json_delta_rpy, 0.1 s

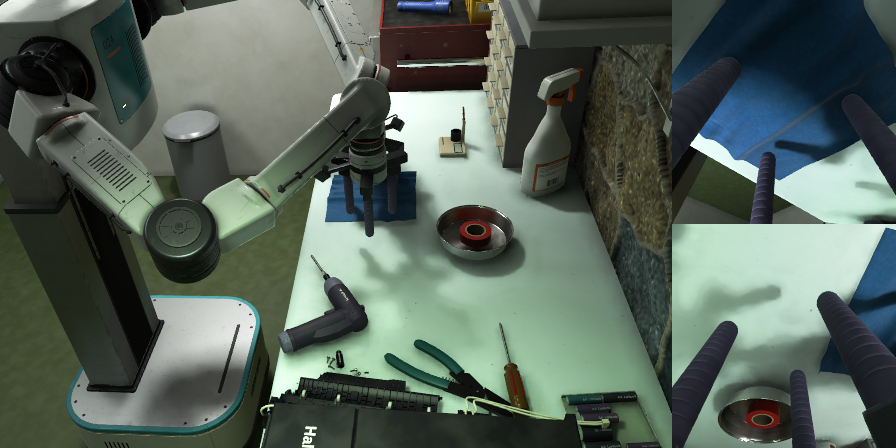R 617 -154 75, 0 0 -100, -87 50 0, 80. L 610 21 32, 0 -1 -100, 87 -49 0, 100. Camera 690 -1130 808, -12 79 -61, 99 9 -7

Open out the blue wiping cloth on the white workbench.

{"right": {"position": {"x": -1.7, "y": 16.4, "z": -3.5}, "rotation": {"roll": 0.0, "pitch": -0.2, "yaw": 0.0}, "grip": 0.67}, "left": {"position": {"x": 0.2, "y": 16.0, "z": 5.5}, "rotation": {"roll": 0.1, "pitch": -0.1, "yaw": -0.2}, "grip": 0.72}}
